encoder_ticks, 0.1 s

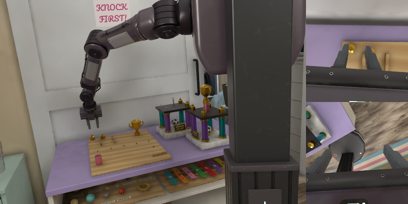R joints 120 46 -113 121 -79 18 163, 407 -176 336, 0 0 -100, 0 -100 0, 110. L joints 69 70 -114 47 -24 18 -74, 480 699 87, 39 14 -91, 34 -94 0, 34. Torso joints 816. Base. Camera -740 181 459, 97 14 -21, 12 -99 -9
3419,2572,766,3430,1148,2248,3902,110,2828,2845,746,2586,1772,2249,1206,34,816,0,0,2048

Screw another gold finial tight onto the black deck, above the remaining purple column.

3419,2573,765,3429,1149,2247,3901,110,2768,2808,759,2511,1816,2275,1246,34,816,0,0,2048
